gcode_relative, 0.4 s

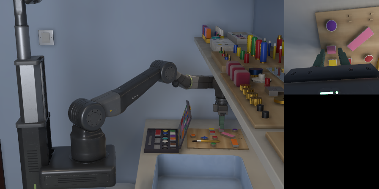R 729 382 40, 0 0 -100, -16 -99 0, 37. Base. Camera 182 -1568 731, 7 97 -25, 100 -7 -2

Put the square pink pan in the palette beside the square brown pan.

G91 G1 X0.1 Y0.1 Z-10.5
